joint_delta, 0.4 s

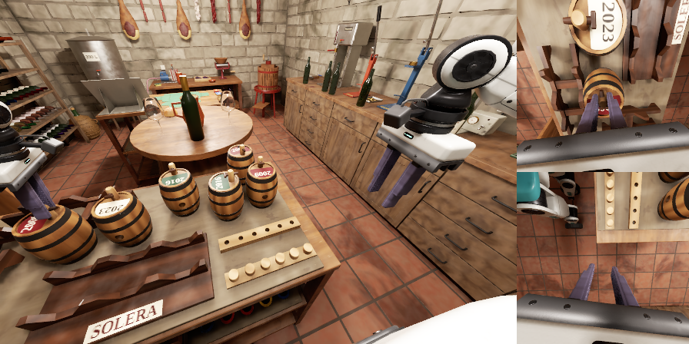R joints 117 86 -92 122 105 -110 -42, 321 -389 270, 0 0 -100, 99 -17 0, 38. L joints 100 34 -103 47 90 -94 -74, 609 407 197, -2 21 -98, -100 -7 0, 19. Torso joints 400. Base. Head -19 39. Camera 152 -28 560, 74 -26 -63, -33 -94 0

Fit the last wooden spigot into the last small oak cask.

R499500499500499501500500 L501500500502497500503541 B500500500
